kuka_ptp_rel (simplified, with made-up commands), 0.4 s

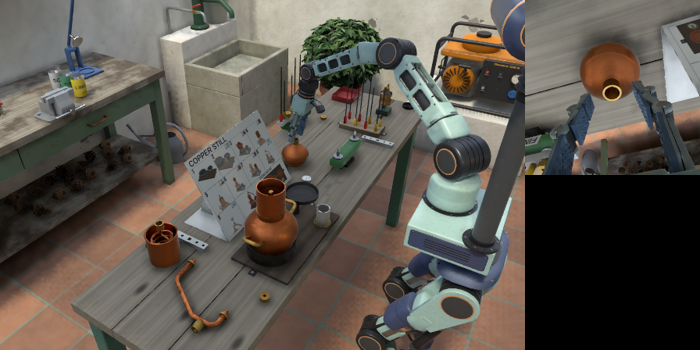R joints 34 54 21 68 -16 50 -13, 664 -241 896, 20 0 -98, 1 100 0, 59. Torso joints 351. Base. Camera -81 1141 1787, 45 -69 -57, -84 -54 -2

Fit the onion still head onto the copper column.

PTP_REL {A1 -0.28, A2 1.27, A3 -0.23, A4 0.01, A5 -0.63, A6 -1.54, A7 0.37}
GRIP(17.1)
SET_torso({t1 -0.8})
